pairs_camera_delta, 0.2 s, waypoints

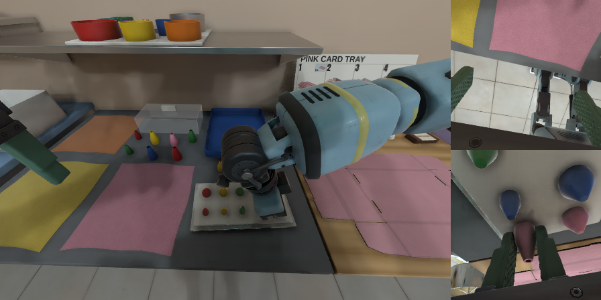R 131 137 367, 50 63 60, 2 -70 72, 22. L -277 28 193, 0 72 70, 100 2 -2, 110. Base. Head 2 44. Camera 392, 0 -72 -70

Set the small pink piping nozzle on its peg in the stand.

R: position x=+0 y=+1 z=+1 rotation rx=+0.0 ry=+0.0 rz=+0.0 grip=-5 | L: position x=+0 y=+0 z=+0
